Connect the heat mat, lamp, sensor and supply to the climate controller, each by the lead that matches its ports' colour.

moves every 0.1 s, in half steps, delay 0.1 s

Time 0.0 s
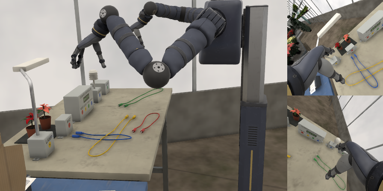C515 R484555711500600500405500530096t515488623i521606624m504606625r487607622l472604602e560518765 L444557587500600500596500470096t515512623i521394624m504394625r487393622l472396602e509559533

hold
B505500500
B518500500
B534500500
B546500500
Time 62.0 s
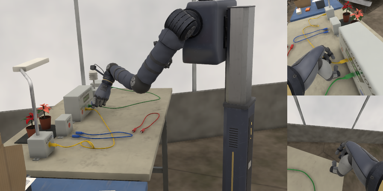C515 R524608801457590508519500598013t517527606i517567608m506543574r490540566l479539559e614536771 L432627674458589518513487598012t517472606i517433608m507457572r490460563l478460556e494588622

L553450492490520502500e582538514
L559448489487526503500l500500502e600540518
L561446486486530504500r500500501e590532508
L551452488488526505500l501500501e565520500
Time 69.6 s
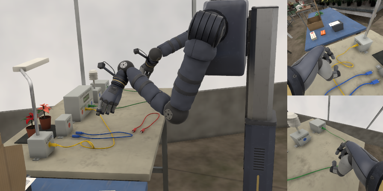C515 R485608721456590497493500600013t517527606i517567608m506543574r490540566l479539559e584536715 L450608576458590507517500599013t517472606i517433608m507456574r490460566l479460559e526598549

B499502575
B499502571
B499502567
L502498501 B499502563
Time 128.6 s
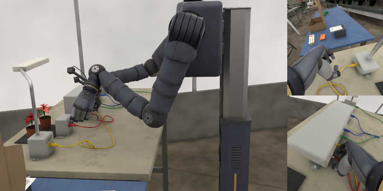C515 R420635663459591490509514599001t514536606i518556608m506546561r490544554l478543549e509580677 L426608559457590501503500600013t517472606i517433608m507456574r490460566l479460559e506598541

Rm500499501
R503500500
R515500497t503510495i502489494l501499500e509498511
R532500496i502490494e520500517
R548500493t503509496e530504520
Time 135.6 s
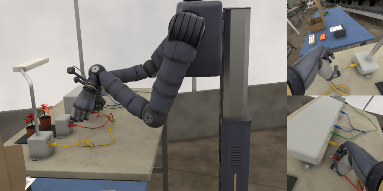C515 R426634661468595495525514596002t518534606i518556608m507545563r490543556l478542551e508581675 L426608559457590501503500600013t517472606i517433608m507456574r490460566l479460559e506598541

R478500505t500504498i501494496
R481498505
R482498503
R486500501
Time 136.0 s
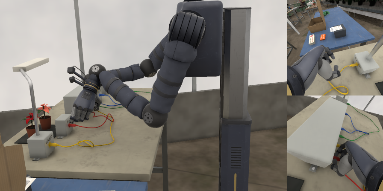C515 R421634662468594495525514596002t517534606i519556608m507545563r490543556l478542551e504579672 L426608559457590501503500600013t517472606i517433608m507456574r490460566l479460559e506598541

R487500500t501505498
R489498501i502492496
Rt502507497i502491495
Rt502508496i502490494
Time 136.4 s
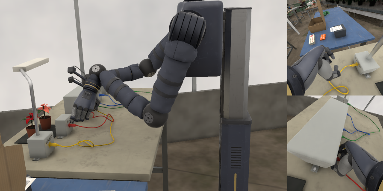C515 R420634662468594495525514596001t516534606i519557608m507545563r490543556l478542551e503579671 L426608559457590501503500600013t517472606i517433608m507456574r490460566l479460559e506598541

Rt503509495i502489493
Rt504513493i503486491
R489498501t505521488i504479485m500500501r500500501l500499501
R483498502500502500500t505524484i504476481
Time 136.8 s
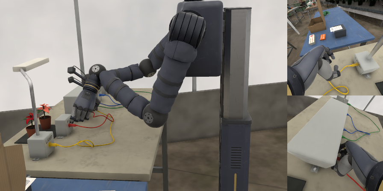C515 R420634662468594495525514596001t516535605i519556607m507545563r490543556l478542551e503579671 L426608559457590501503500600013t517472606i517433608m507456574r490460566l479460559e506598541

R479498500t506525484i506476481
R475496502500502503500r500500499l501500500
R468496504i506475481m500500499
R462496505t507524483
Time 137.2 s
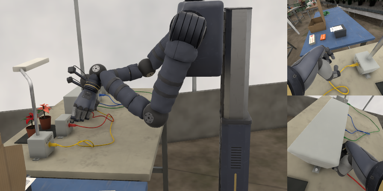C515 R418634663467594496527514595000t514536605i519556607m507545563r490543556l478541551e501578669 L427607559457590501503500600013t517472606i517433608m507456574r490460566l479460559e506598541

R471496504500500500500
R473496504500500503500
R479498503503500513500
R486498501506500524500e517506517
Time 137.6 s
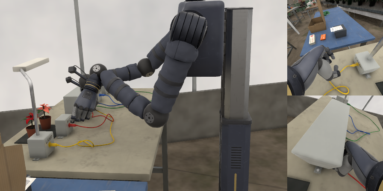C515 R417634663467594496527514595000t513537605i519557607m507545563r490543556l478541551e500578668 L427607559457590501503500600013t517472606i517433608m507456574r490460566l479460559e506598541

R490500502507502529500
R493500502507504529500
R493500502505502519500
hold
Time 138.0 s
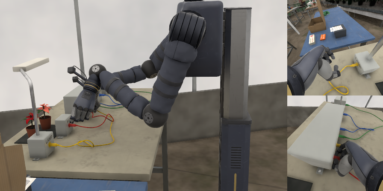C515 R417634663449586502527514595000t514536605i519557608m507545563r490543556l478541551e505581671 L426608559457590501503500600013t517472606i517433608m507456574r490460566l479460559e506598541

R492498501500500503500
hold
hold
R497498500
R503498500
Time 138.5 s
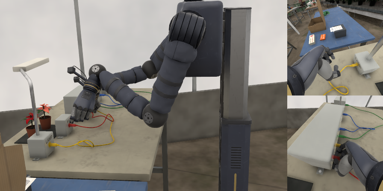C515 R417634663448586502527514595000t514536605i518557608m507545563r490543556l478541551e506581672 L426608559457590501503500600013t517472606i517433608m507456574r490460566l479460559e506598541

hold
R503498500
Rt506522485i506477483l500501499
Rt505520487i505479485r500501499
Rt504517490i504482489
R498500499t501506497i501493497r500500501l500499501
